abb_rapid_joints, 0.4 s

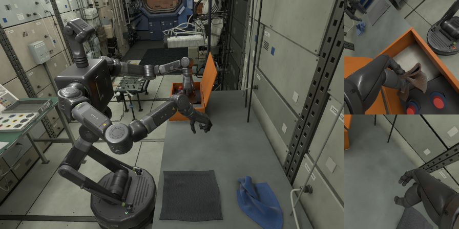R joints 73 36 -68 86 55 -68 33, 604 -158 153, 0 0 -100, 97 26 0, 42, tips 15 18 124, 24 75 125, 7 75 125, -10 40 66, -22 39 60. L joints 59 37 -37 72 74 -101 -65, 525 293 124, -1 27 -96, -3 96 27, 6, tips 20 -25 127, 23 -46 124, 6 -46 125, -11 -43 56, -22 -42 51. Torso joints 318. Base. Camera 569 -984 797, -10 83 -55, 99 7 -7
T_ROB_R: MoveAbsJ [73.2,36.2,-68.1,85.8,55.2,-67.7,33.0], vmax, fine, tool0;
T_ROB_R: g_MoveTo 41.8;
T_ROB_R: Set_thumb [15.2,18.3,124.4];
T_ROB_R: Set_index [23.9,75.3,125.2];
T_ROB_R: Set_middle [6.5,74.9,125.4];
T_ROB_R: Set_ring [-10.0,40.3,65.9];
T_ROB_R: Set_little [-21.5,39.2,59.5];
T_ROB_L: MoveAbsJ [59.3,36.6,-37.0,72.1,74.3,-101.4,-65.4], vmax, fine, tool0;
T_ROB_L: g_MoveTo 5.5;
T_ROB_L: Set_thumb [20.5,-25.5,126.8];
T_ROB_L: Set_index [22.9,-46.1,124.2];
T_ROB_L: Set_middle [5.7,-45.8,124.7];
T_ROB_L: Set_ring [-10.5,-42.5,56.1];
T_ROB_L: Set_little [-22.0,-41.8,51.0];
Set_torso [318.4];
Set_base [0.0,0.0,0.0];

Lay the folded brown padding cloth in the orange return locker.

T_ROB_R: Set_thumb [15.2,18.4,124.4];
T_ROB_R: Set_index [24.1,75.3,125.7];
T_ROB_R: Set_middle [6.6,74.9,125.4];
T_ROB_R: Set_ring [-10.1,40.8,65.5];
T_ROB_R: Set_little [-21.0,39.1,59.1];
T_ROB_L: MoveAbsJ [60.4,35.1,-41.7,73.5,68.2,-102.2,-62.7], vmax, fine, tool0;
T_ROB_L: g_MoveTo 0.0;
T_ROB_L: Set_thumb [15.9,-47.1,121.6];
T_ROB_L: Set_index [21.8,-42.8,122.5];
T_ROB_L: Set_middle [5.4,-42.7,123.4];
T_ROB_L: Set_ring [-10.8,-42.8,55.7];
T_ROB_L: Set_little [-21.3,-40.9,51.7];
Set_base [-0.1,-0.3,0.0];
